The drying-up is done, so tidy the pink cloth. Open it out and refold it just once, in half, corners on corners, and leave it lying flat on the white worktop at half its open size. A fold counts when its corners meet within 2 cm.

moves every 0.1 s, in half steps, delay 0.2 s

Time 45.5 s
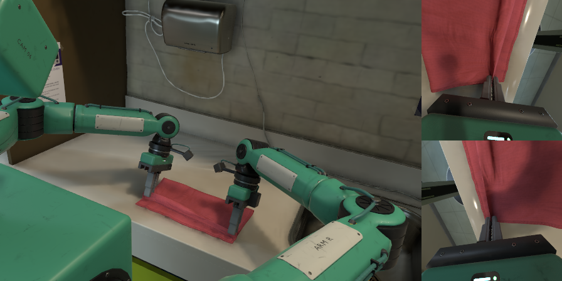C525 R529650426486595473545531584003e574587357 L466649462486595473455470416004e386586446

R502504501530500484500 L499506502530500484500
R499504497530500484500 L498504499530500484500
R499504497520500488500 L499504497520500488500
R501506498
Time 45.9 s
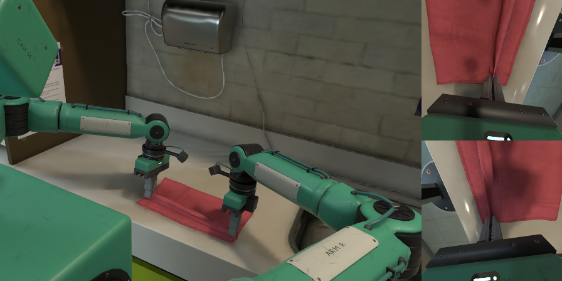C525 R529651426497600494547507588003e579585351 L467650463497600495453494412004e378585446

R500506500
hold
hold
hold
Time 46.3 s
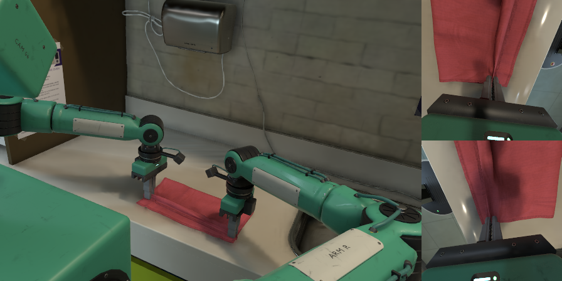C525 R529652426499600497547503588003e579585351 L467650463499600498453498412004e376585446

R500504496500500500523 L497502497500500500535
R498504488 L493502491
R495502485 L489502485
R493502484 L490500483
R494502487 L491500486
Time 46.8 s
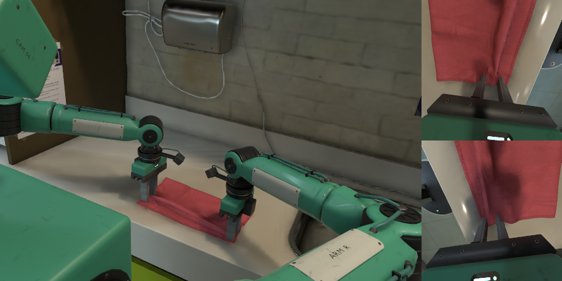C525 R529652425499600497547503588026e580585350 L466651462499600498453498412039e375585446

R496502490 L494500489
R497502492 L497500492
hold
hold
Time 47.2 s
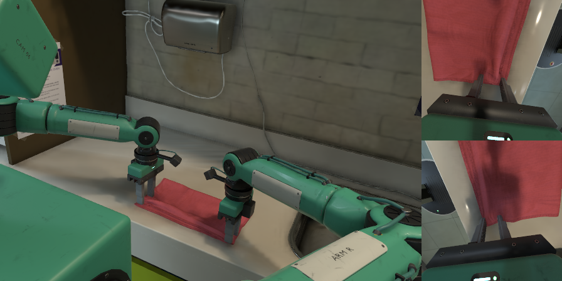C525 R528652423499600498547502588026e580585349 L464651460499600498453498412039e373585446

hold
R496480499502500501500 L499480497
R488460502504500500500 L498456499
R465450516 L499432513
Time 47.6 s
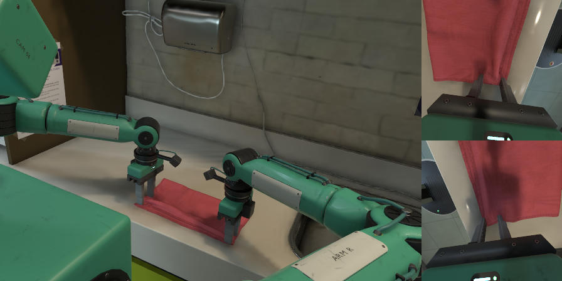C525 R528651423499600498547502588026e580585349 L464650459499600498453498412039e373585446

R442456533e462480552 L496420526e506462500
R423470547e449486568 L496422543
R415484550e439494572 L493432549
R413496551e432504572 L496436548
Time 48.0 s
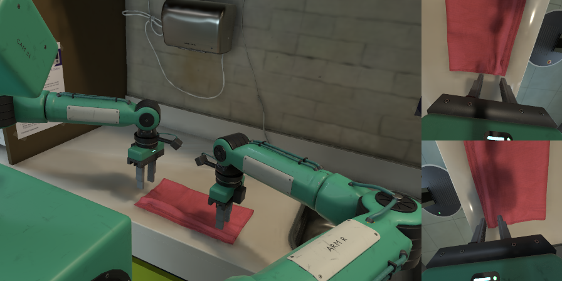C525 R520643428499600500547500588026e577581354 L464637463499600498453498412039e373580446

R413504551e430508569 L497432544
R415518550e428514562 L497428544
R424528545e428516557 L498430542
R447534531e449526536 L499446530
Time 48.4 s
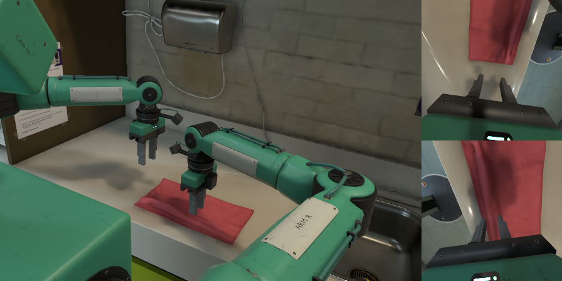C525 R502643439500600499547501588026e563581368 L463623474499600498453497412039e375573446

R473532515e471526519 L500468515
R490520503e489516506 L502484505
Re497504501
hold
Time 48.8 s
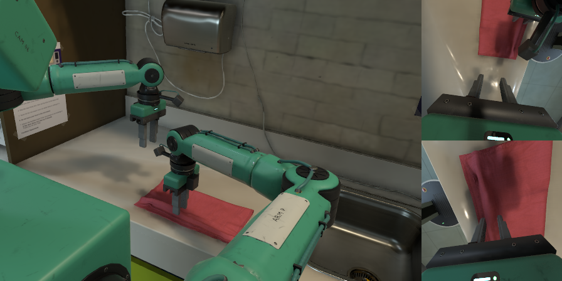C525 R492650445500600499547501588026e553585376 L463614480499600498453497412039e377568445

L500496496
hold
hold
hold
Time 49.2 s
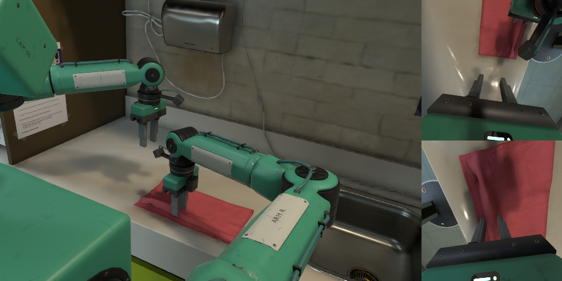C525 R492650445500600500547500588026e552585376 L463614480499600498453498412039e377568445

R503498497 L503498497
hold
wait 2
R499498497500500500495
hold
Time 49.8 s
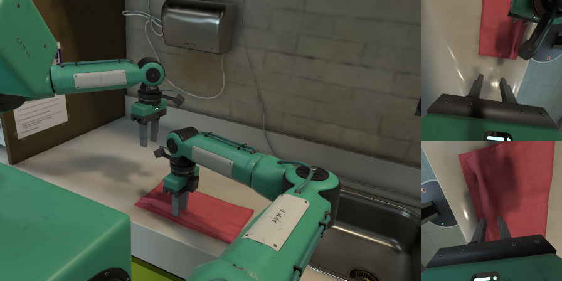C525 R492650445500600500547501588026e553585376 L463614480499600498453498412039e378568445

R498496499502500501495
hold
R501498498501500498497
R501502498
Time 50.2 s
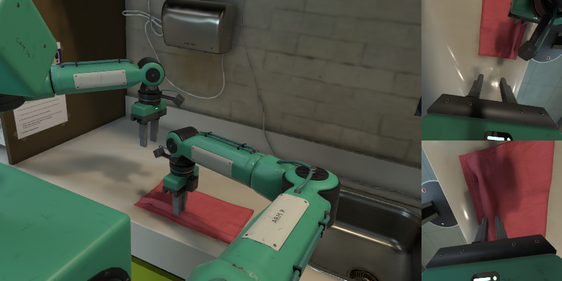C525 R492650446499600500547500588016e553585376 L463614480499600498453498412039e378568445

R501504498500500500500
R501504498
R501504496
hold
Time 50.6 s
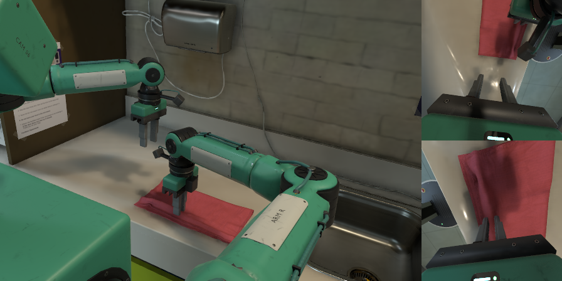C525 R492650446500600500547500588013e552585376 L463614480499600498453498412039e378568445

hold
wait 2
R501500498
R501502498
R501504498
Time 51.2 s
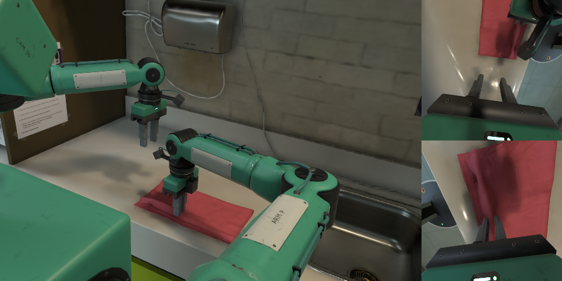C525 R492651446500600500547500588013e552585376 L463614480499600498453498412039e378568445

R501504498
hold
R501500498500500500497
R501500498500500500496
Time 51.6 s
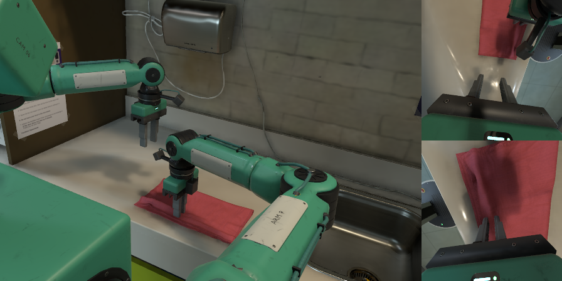C525 R492652446500600500547500588013e552586376 L463614480499600498453498412039e378568445

hold
R501500496500500500504
hold
hold
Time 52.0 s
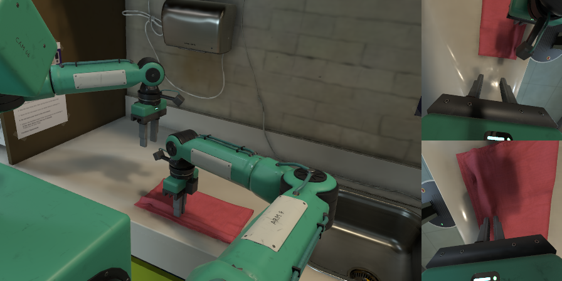C525 R492652446500600500547500588013e552586376 L463614480499600498453498412039e378568445

R501500498500500500519
hold
hold
R500502496
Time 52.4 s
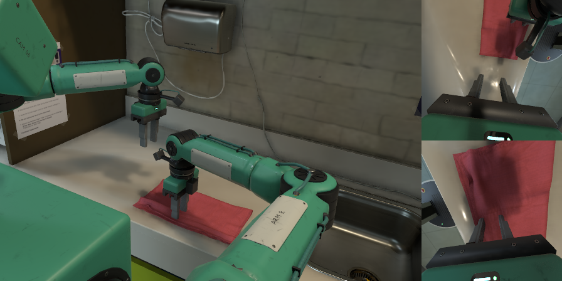C525 R492652446500600500547500588032e552586376 L463614480499600498453498412039e378568445

hold
R501502498
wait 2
R501478496
R504456495
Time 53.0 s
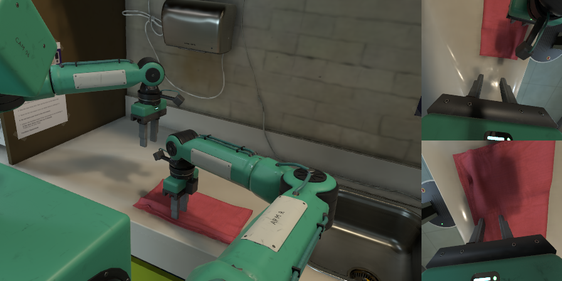C525 R492652446500600500547501588032e552586376 L463614479499600498453498412039e378568445

R516430493
R529416488
R546412486e531452476
R562422486
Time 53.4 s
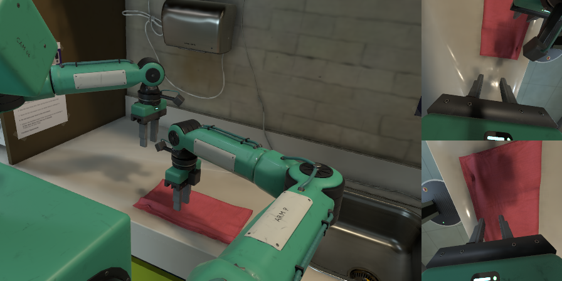C525 R495640445500600500547500588032e555580375 L463614480499600498453498412039e378568445

R572436486
R581446485500500500500
R588454484
R593462483
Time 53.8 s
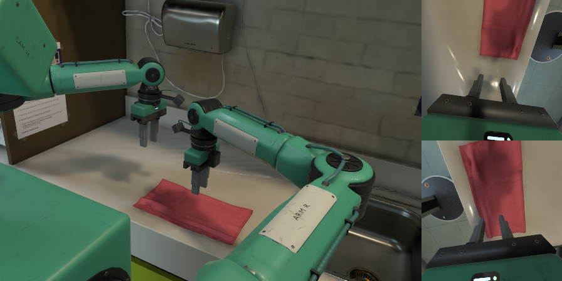C525 R507627442500600500547500588032e561574370 L463614480499600498453498412039e378568445

R595472484e537488461
R592480485e536490458
R581486487
R565492489
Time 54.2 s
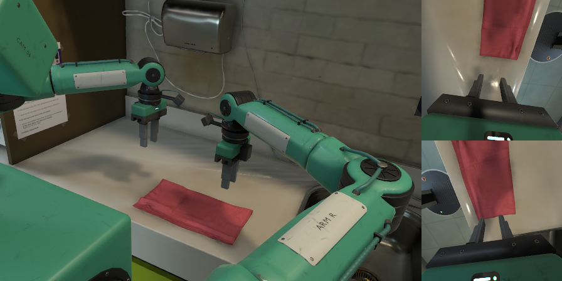C525 R529620439500600500547500588032e573570358 L463614480499600498453498412039e378568445

R544496492 L499500497
R530498495
R515498495
hold
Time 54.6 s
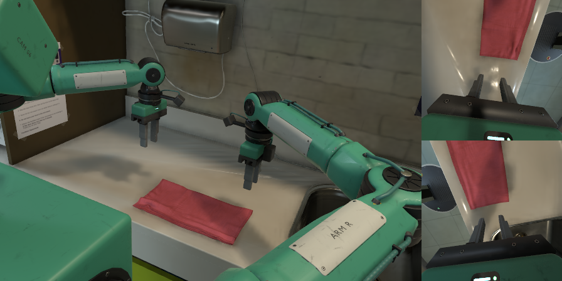C525 R539619438500600500547500588032e576571354 L463614479499600498453498412039e378568445

hold
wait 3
R496498499
hold
hold
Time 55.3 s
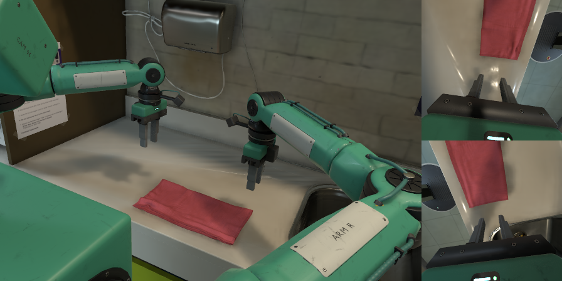C525 R540619438500600500547500588032e577571353 L463614479499600498453498412039e378568445

hold
hold
hold
hold
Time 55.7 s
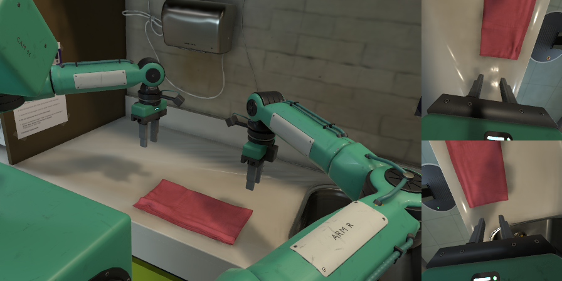C525 R539619438500600500547500588032e576571353 L463614479499600498453498412039e378568445

hold
hold
hold
hold
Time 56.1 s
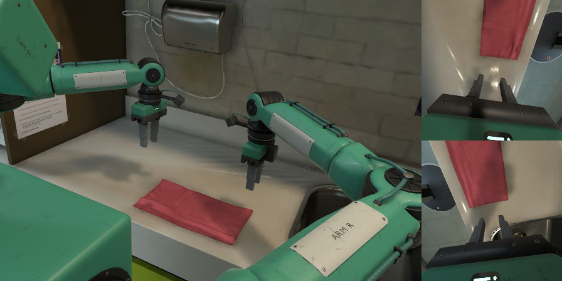C525 R539619438500600500547500588032e577571353 L463614479499600498453498412039e378568445

done
